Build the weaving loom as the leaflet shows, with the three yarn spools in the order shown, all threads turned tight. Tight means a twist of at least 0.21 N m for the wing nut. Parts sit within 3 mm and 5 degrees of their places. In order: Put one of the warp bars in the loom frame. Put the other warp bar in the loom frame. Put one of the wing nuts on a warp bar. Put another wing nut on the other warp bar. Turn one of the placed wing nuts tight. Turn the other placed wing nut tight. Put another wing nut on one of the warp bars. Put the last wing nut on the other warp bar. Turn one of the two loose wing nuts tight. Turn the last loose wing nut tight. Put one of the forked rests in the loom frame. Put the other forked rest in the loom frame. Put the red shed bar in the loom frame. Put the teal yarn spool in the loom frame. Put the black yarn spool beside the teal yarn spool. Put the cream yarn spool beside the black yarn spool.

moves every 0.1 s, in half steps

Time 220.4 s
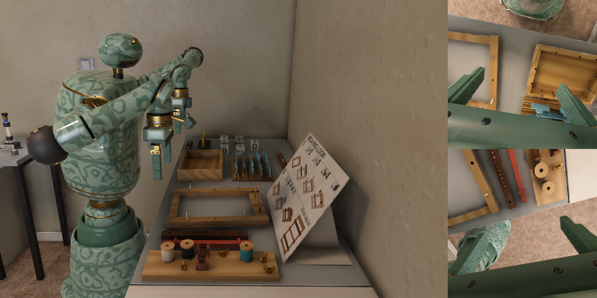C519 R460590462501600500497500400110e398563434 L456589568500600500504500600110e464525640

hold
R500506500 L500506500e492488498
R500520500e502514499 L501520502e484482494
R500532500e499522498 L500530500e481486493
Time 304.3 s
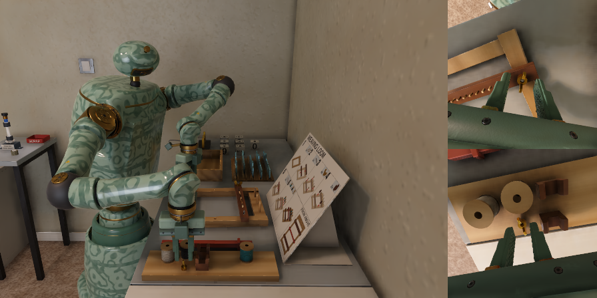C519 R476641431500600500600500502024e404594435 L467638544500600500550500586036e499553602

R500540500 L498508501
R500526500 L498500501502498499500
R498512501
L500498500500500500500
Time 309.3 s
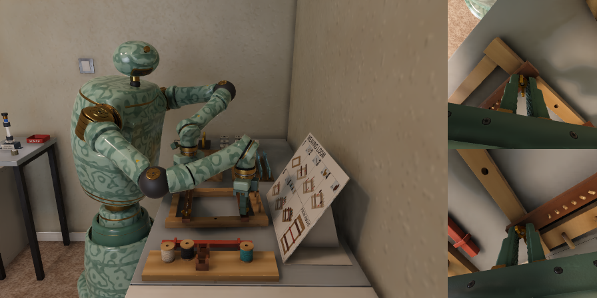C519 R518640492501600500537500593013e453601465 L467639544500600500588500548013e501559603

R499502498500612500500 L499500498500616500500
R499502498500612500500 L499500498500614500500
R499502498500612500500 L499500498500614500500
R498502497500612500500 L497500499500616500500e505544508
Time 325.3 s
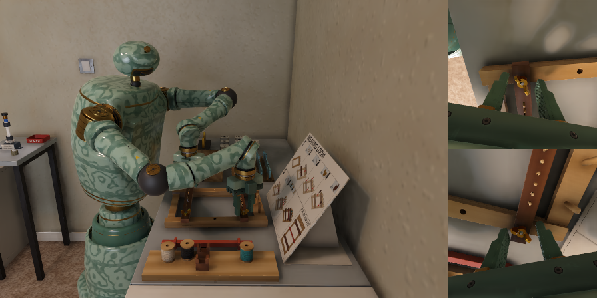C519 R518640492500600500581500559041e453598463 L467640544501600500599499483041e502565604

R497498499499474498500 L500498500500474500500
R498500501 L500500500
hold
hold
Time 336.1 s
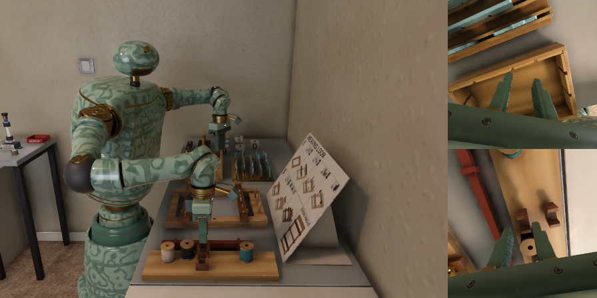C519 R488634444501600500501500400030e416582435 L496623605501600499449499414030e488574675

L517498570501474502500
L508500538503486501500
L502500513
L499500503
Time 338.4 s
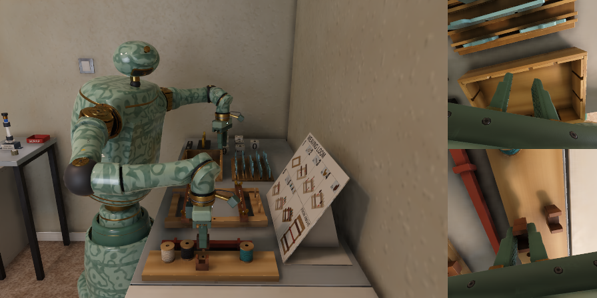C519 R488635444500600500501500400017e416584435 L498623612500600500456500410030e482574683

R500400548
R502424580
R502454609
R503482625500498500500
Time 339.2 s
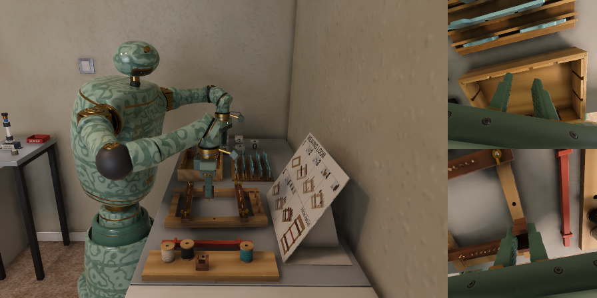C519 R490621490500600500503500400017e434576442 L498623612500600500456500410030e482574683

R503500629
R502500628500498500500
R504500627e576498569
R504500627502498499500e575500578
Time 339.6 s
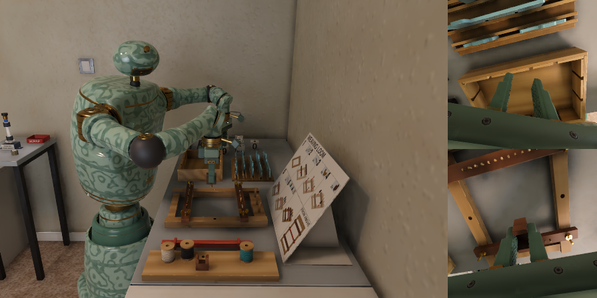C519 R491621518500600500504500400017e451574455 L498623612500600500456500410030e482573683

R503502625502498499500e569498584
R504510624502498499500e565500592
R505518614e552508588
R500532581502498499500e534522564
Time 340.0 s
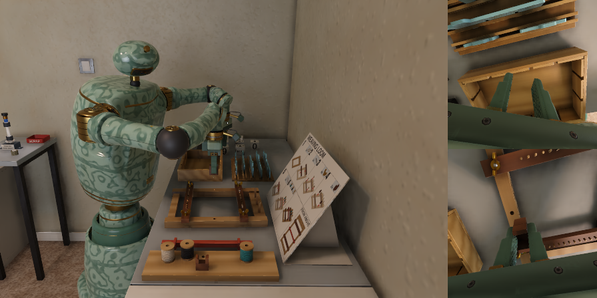C519 R492624543500600500506500400017e465574473 L498623612500600500456500410030e482573683

R500538543e515532533
R501526516
R501508504
hold
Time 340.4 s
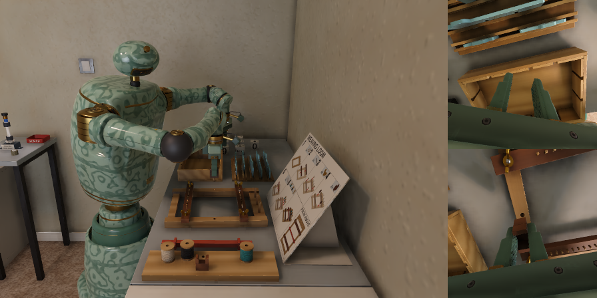C519 R492629546500600501506501400017e467578478 L498623612500600500456500410030e482573683

hold
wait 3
R501500497
hold
hold
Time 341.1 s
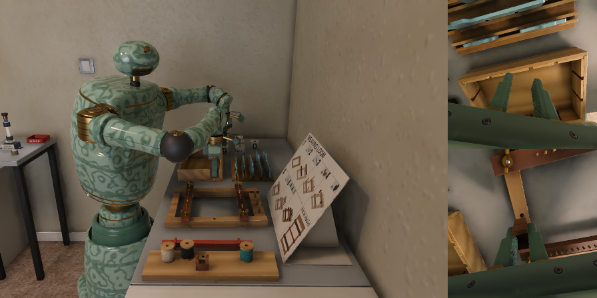C519 R492629546500600501506501400017e467578478 L498623612500600500456500410030e481573683

hold
R498518501
R499538503499502498500
R501542502
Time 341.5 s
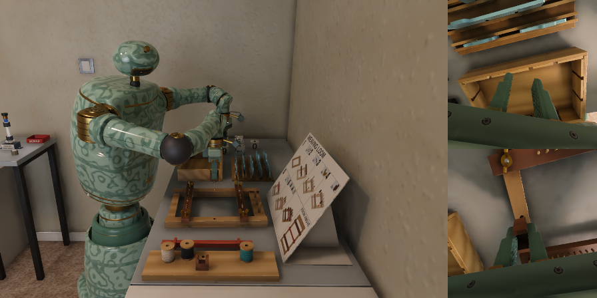C519 R492633546500600500505500400017e466581478 L498623612500600500456500410030e481573683

R501534502
R498518501
hold
hold
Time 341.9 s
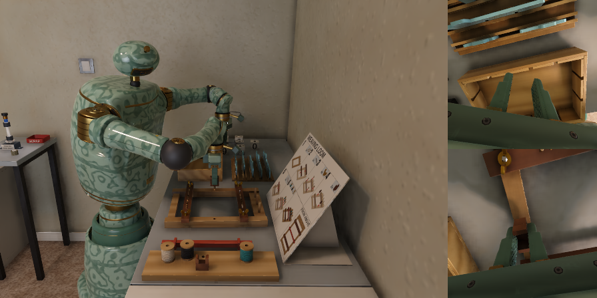C519 R492638546501600500505500400017e466584479 L498623612500600500456500410030e481573683

hold
R499502498
R500506500
R498510501
R498510501
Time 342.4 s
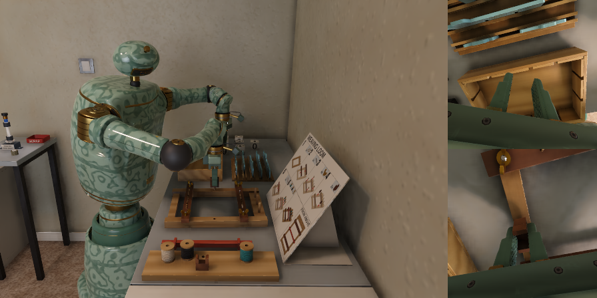C519 R492639546501600500505500400017e466585479 L498623612500600500456500410030e481573683

R497510499
R500510500
R500512500
R498510501
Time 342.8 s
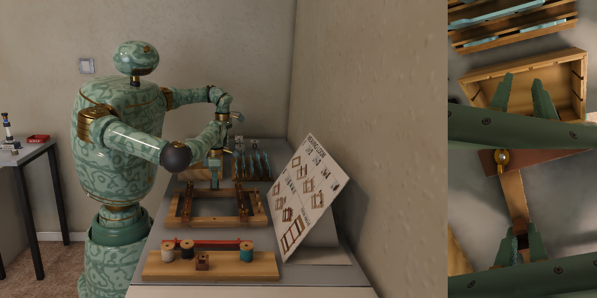C519 R492642546501600500505500400017e466587479 L498623612500600500456500410030e481573683

R500508500
hold
hold
R500498500
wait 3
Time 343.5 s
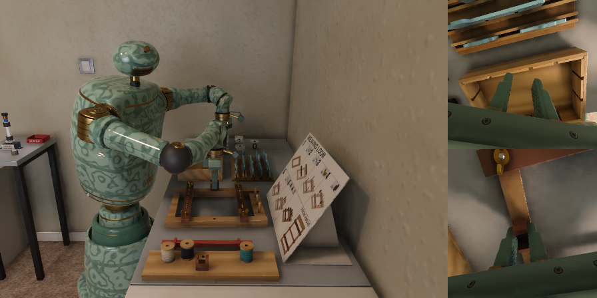C519 R493642546501600500505500400017e466587479 L498623612500600500456500410030e481573683

R498500501500500500513
hold
hold
hold
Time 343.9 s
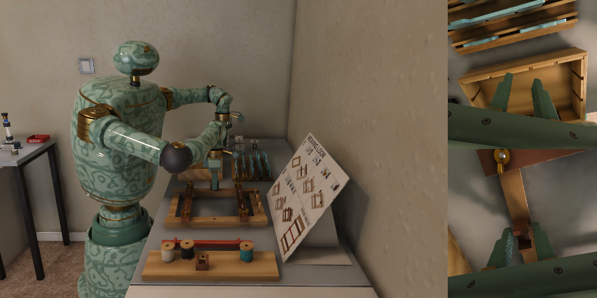C519 R492643546501600500505500400030e466587479 L498623612500600500456500410030e481573683

R501486497
R499454491500498500500
R497430473500490500500
R496428436500474500500
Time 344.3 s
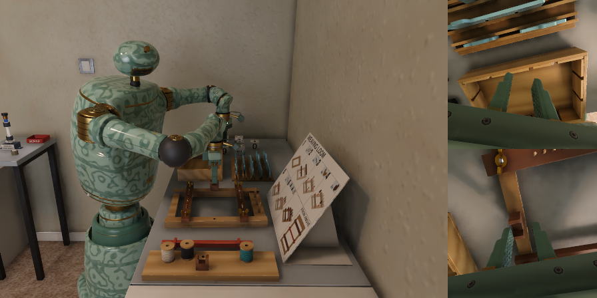C519 R492632542501600500511500401030e466581476 L498623612500600499456500410030e481573683

R496444400500462500514e456480419
R495472379501454502500e438508409
R494492370501450502500e428520411
R494500370498450501500e423522419
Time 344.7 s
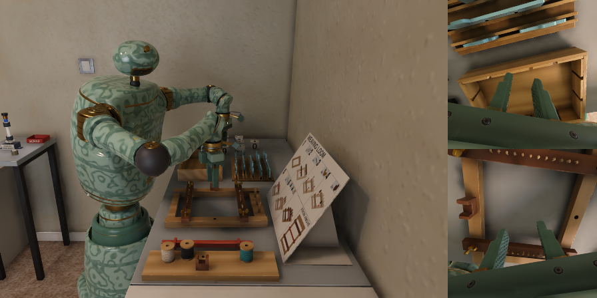C519 R491627516501600501543501410044e453581458 L498623612500600499456500410030e481573683

R494500370498450501500e422522429
R494500370498448501500
R496500369498448501500
R495500367500450500500
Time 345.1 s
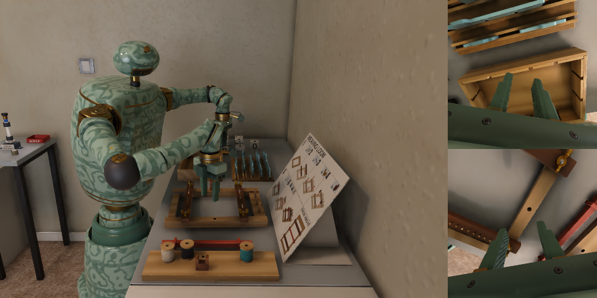C519 R490627489500600501573500432044e437584445 L498623612500600499456500410030e481574683

R495500367500450500500
R496502369498450501500
R496500366497448499500e446514480
R496500369499450498500
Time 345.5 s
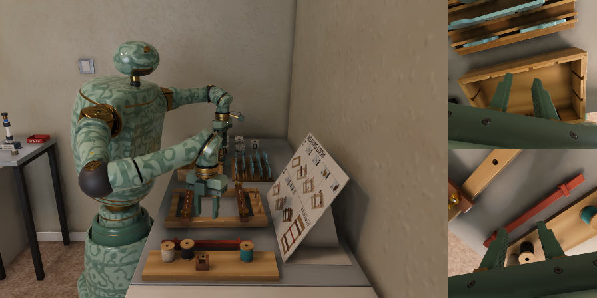C519 R489627464500600501591500460044e423587438 L498623612500600499456500410030e481574683

R496502369497450499500
R497506371497452499500
R496512388497458499500
R496522417499468498500
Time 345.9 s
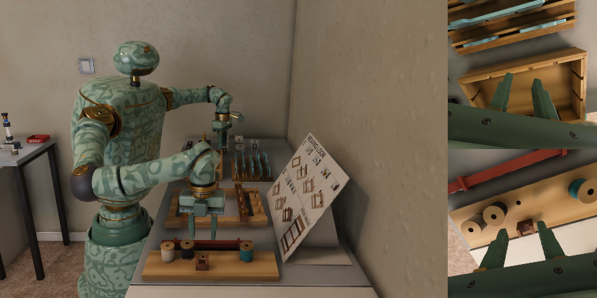C519 R488629435500600500600500496044e417589437 L498623612500600500456500410030e481574683

R499526451499482498500
R500518478497492499500
hold
hold
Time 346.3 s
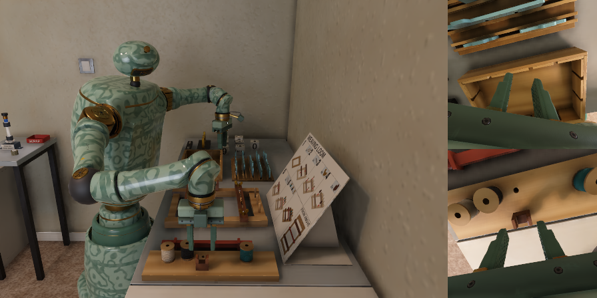C519 R488632431500600500600500502044e417591437 L498623612500600500456500410030e482574683

hold
hold
R499498503
R501498504
hold
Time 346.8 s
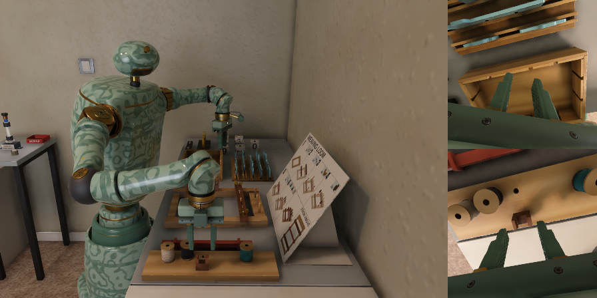C519 R488632431500600500600500502044e417591437 L498623612500600500456500410030e482574683

hold
hold
R498522501
R498546501500502500500
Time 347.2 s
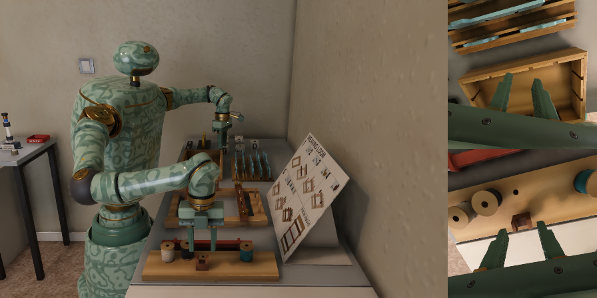C519 R488635432500600500600500501044e417592437 L498623612500600500456500410030e482574683

R497554499
R499546498
R500526500
hold
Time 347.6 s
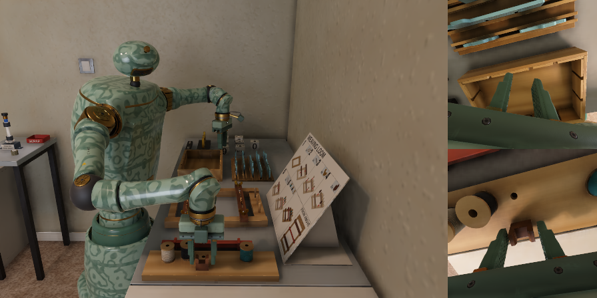C519 R488643431500600500600500501044e416596438 L498623612500600500456500410030e482574683

hold
R497498499500500500460
R497500499500500500460
R500500500500500500467
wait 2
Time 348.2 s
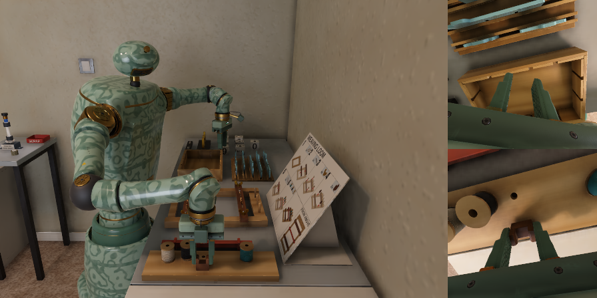C519 R488643431500600500600500501033e416596438 L498623612500600500456500410030e482574683

hold
R498462501
R499424506
R501396523
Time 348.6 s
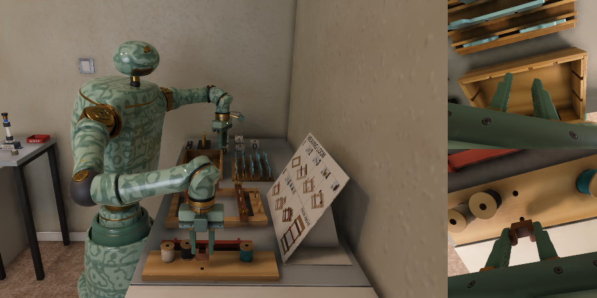C519 R488633432500600500600500501033e417592437 L498623612500600500456500410030e482574683

R503396553
R508424588501498502500
R512458617501496502500
R512484631
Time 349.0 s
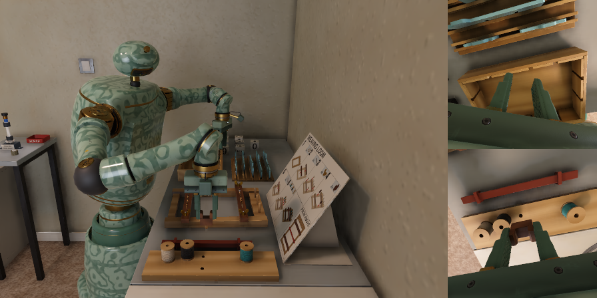C519 R490619448500600499600500502033e421584437 L498623612500600500456500410030e482574683

R512496635503496501500e549502520
R512502635503496501500e556506528
R513510633e562508533
R513534618500498500500
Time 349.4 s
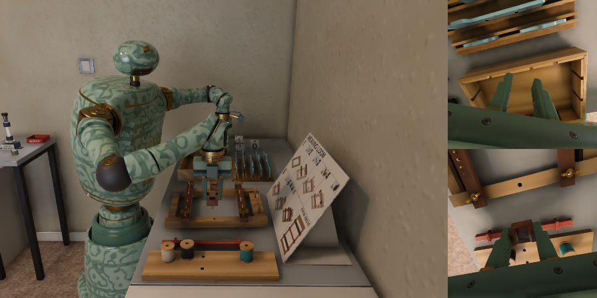C519 R494620480500600500600500504033e433585442 L498623612500600500456500410030e482573683

R511560600
R505566559502498499500
R500560526
R499536506
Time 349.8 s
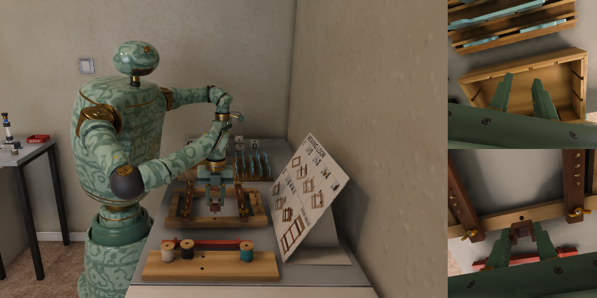C519 R495634491500600500600500505033e438593448 L498623612500600500456500410030e482574683

hold
R498500501
hold
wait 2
R499498498
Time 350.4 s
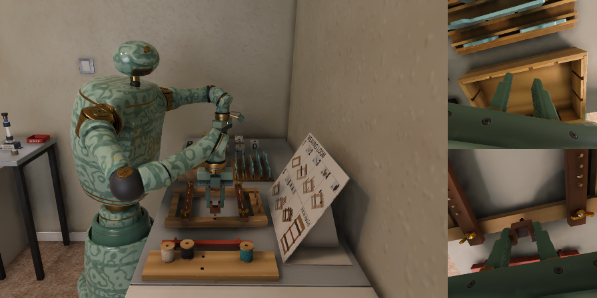C519 R495634491500600500600500505033e438595448 L498623612500600500456500410030e481574683

hold
hold
hold
R498502501
R497504499
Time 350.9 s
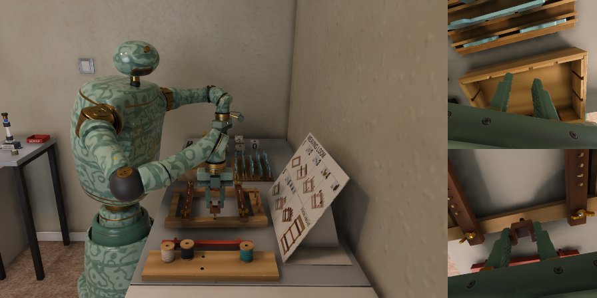C519 R495635491500600500600500505033e438595448 L498623612500600500456500410030e482574683

R497508499
R497510499
R498510501
R498510501
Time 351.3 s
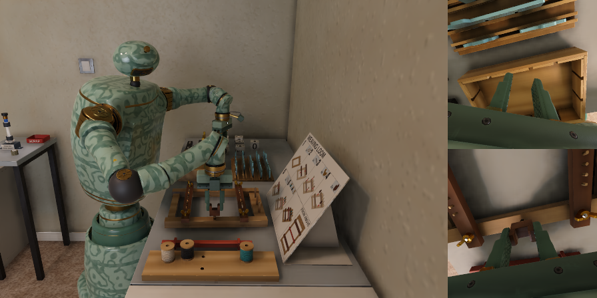C519 R494637491500600500600500505033e437596448 L498623612500600500456500410030e482574683

R498510501
R500510500
R500510500
R500510500
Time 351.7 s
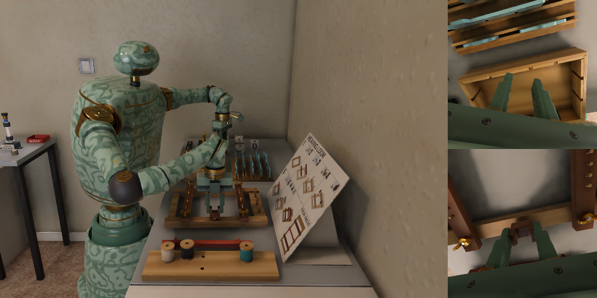C519 R494639491500600500600500505033e437598449 L498623612500600500456500410030e482574683

R498510501
R498508501
hold
hold
R500500500502502499511
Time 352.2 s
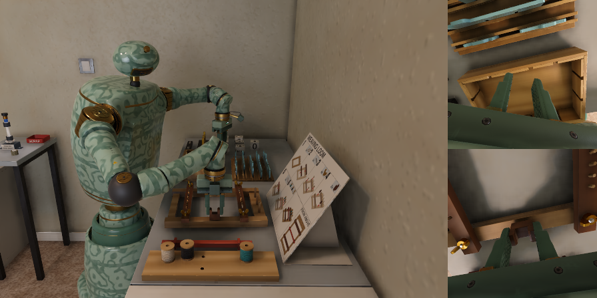C519 R494640491500600500600500505033e436599449 L498623612500600500456500410030e482574683

hold
R499500498500500500500
hold
R497488499500502500500
